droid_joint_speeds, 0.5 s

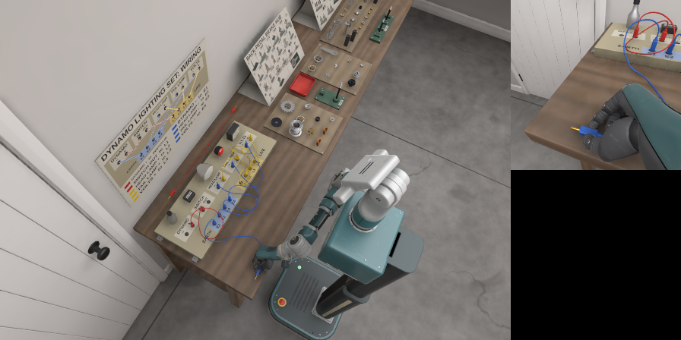R joints 10 25 -82 109 -27 -53 107, 276 147 -16, 0 58 -82, 100 3 2, 1, tips 16 34 124, 17 55 126, 6 44 72, -10 40 64, -21 39 57. Torso joints 876. Base. Camera 161 444 1482, 21 -41 -89, -87 -49 2

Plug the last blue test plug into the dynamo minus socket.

[0.00, 0.00, 0.00, 0.00, 0.00, 0.00, 0.00, 1.00, -0.001, -0.016, 0.005, -0.002, 0.014, 0.006, 0.000, 0.001, -0.012, 0.000, 0.002, -0.008, -0.001, 0.003, -0.007, 0.000, 0.000, 0.000, 0.000]
